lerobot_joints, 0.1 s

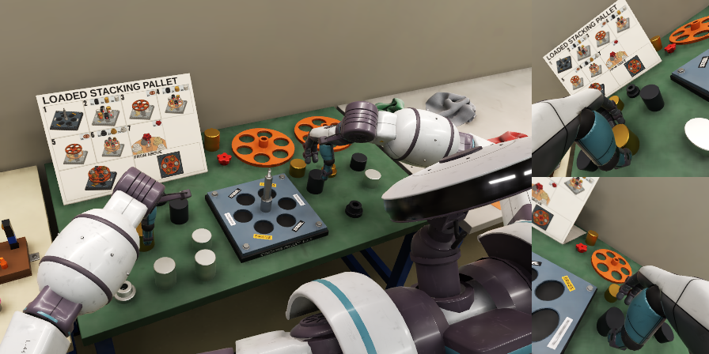R joints 112 47 -69 118 -129 89 -114, 746 -127 90, 1 0 -100, 100 0 1, 62, tips 21 17 153, 34 99 155, 9 100 154. L joints 78 76 -37 123 58 -75 47, 677 396 57, 0 0 -100, -100 -8 0, 49, tips 22 -24 153, 34 -93 155, 9 -93 154. Torso joints 279. Base. Camera -185 485 921, 70 -34 -63, -37 -92 8
{"right_j1.pos": 111.7, "right_j2.pos": 46.8, "right_j3.pos": -69.2, "right_j4.pos": 118.4, "right_j5.pos": -128.7, "right_j6.pos": 88.7, "right_j7.pos": -114.5, "right_grip.pos": 52, "right_thumb_x.pos": 21.5, "right_thumb_y.pos": 17.2, "right_thumb_z.pos": 153.1, "right_index_x.pos": 33.8, "right_index_y.pos": 99.5, "right_index_z.pos": 154.6, "right_middle_x.pos": 8.6, "right_middle_y.pos": 99.6, "right_middle_z.pos": 154.5, "left_j1.pos": 77.7, "left_j2.pos": 75.9, "left_j3.pos": -36.7, "left_j4.pos": 123.3, "left_j5.pos": 57.6, "left_j6.pos": -74.6, "left_j7.pos": 47.2, "left_grip.pos": 41, "left_thumb_x.pos": 21.6, "left_thumb_y.pos": -23.7, "left_thumb_z.pos": 153.0, "left_index_x.pos": 33.5, "left_index_y.pos": -92.8, "left_index_z.pos": 154.7, "left_middle_x.pos": 8.7, "left_middle_y.pos": -93.0, "left_middle_z.pos": 154.3, "t1.pos": 279.4, "forward.pos": 0.0, "left.pos": 0.0, "turn_left.pos": 0.0}

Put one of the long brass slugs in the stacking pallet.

{"right_j1.pos": 111.7, "right_j2.pos": 46.8, "right_j3.pos": -69.2, "right_j4.pos": 118.4, "right_j5.pos": -128.8, "right_j6.pos": 88.7, "right_j7.pos": -114.5, "right_grip.pos": 52, "right_thumb_x.pos": 21.5, "right_thumb_y.pos": 17.1, "right_thumb_z.pos": 153.1, "right_index_x.pos": 33.7, "right_index_y.pos": 99.6, "right_index_z.pos": 154.2, "right_middle_x.pos": 8.6, "right_middle_y.pos": 99.5, "right_middle_z.pos": 154.6, "left_j1.pos": 77.7, "left_j2.pos": 75.9, "left_j3.pos": -36.7, "left_j4.pos": 123.2, "left_j5.pos": 57.6, "left_j6.pos": -74.6, "left_j7.pos": 47.2, "left_grip.pos": 36, "left_thumb_x.pos": 22.0, "left_thumb_y.pos": -30.3, "left_thumb_z.pos": 152.1, "left_index_x.pos": 33.0, "left_index_y.pos": -89.3, "left_index_z.pos": 154.2, "left_middle_x.pos": 8.7, "left_middle_y.pos": -89.6, "left_middle_z.pos": 153.9, "t1.pos": 279.4, "forward.pos": 0.3, "left.pos": -0.2, "turn_left.pos": 0.0}
